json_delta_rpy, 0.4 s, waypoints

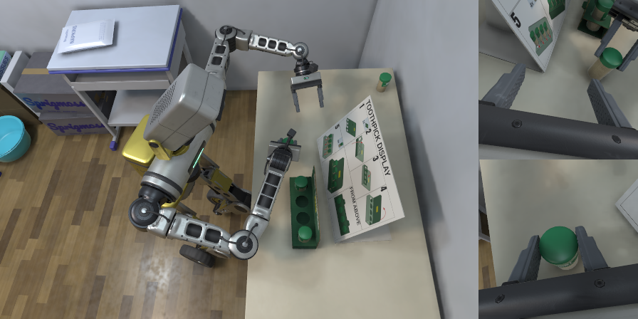R 323 261 76, -11 76 -64, 99 15 0, 44. L 359 406 132, 44 -69 -58, -84 -54 0, 81. Base. Camera 516 -357 1172, -27 39 -88, 91 39 -11

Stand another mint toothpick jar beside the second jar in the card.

{"right": {"position": {"x": 2.1, "y": -44.2, "z": 59.5}, "rotation": {"roll": 0.0, "pitch": -0.1, "yaw": -19.9}, "grip": 0.31}, "base": {"forward": 0.1, "left": 0.0, "turn_left": 0.0}}
